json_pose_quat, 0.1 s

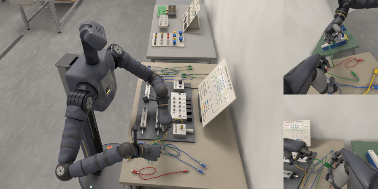R 459 -236 222, -4 65 -76, 100 7 0, 2, tips 18 34 106, 19 57 108, 7 45 62, -10 43 55, -22 42 51. L 451 -101 194, -9 -21 -97, -52 84 -14, 19, tips 17 -23 107, 17 -71 108, 6 -44 74, -10 -40 66, -22 -39 60. Base. Camera 649 -961 1250, -24 71 -66, 96 29 -4
{"right": {"position": [0.459, -0.236, 0.222], "rotation": [0.254, -0.641, -0.684, -0.236], "gripper": 0.002, "thumb": [0.018, 0.034, 0.106], "index": [0.019, 0.057, 0.108], "middle": [0.007, 0.045, 0.062], "ring": [-0.010, 0.043, 0.055], "little": [-0.022, 0.042, 0.051]}, "left": {"position": [0.451, -0.101, 0.194], "rotation": [0.073, 0.264, -0.957, 0.091], "gripper": 0.019, "thumb": [0.017, -0.023, 0.107], "index": [0.017, -0.071, 0.108], "middle": [0.006, -0.044, 0.074], "ring": [-0.010, -0.040, 0.066], "little": [-0.022, -0.039, 0.060]}, "base": [0.000, 0.000, 0.000]}

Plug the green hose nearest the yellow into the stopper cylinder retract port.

{"right": {"position": [0.469, -0.180, 0.212], "rotation": [0.316, -0.634, -0.631, -0.316], "gripper": 0.000, "thumb": [0.018, 0.040, 0.102], "index": [0.020, 0.048, 0.103], "ring": [-0.010, 0.042, 0.056], "little": [-0.022, 0.042, 0.050]}, "left": {"position": [0.469, -0.080, 0.223], "rotation": [0.101, 0.337, -0.926, 0.139], "gripper": 0.014, "thumb": [0.017, -0.024, 0.106], "index": [0.017, -0.067, 0.108], "middle": [0.006, -0.044, 0.075]}}
